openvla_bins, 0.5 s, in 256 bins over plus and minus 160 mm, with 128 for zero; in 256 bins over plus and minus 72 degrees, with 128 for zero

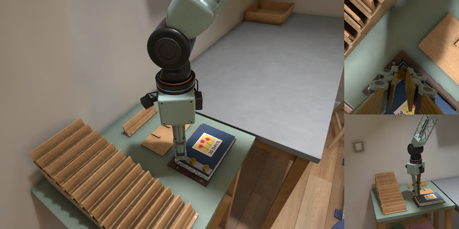R 26 109 646, 7 75 66, 0 -66 75, 16. Base. Camera 574, -7 -75 -66

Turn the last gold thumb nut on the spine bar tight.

128 128 128 126 101 104 45 128 128 128
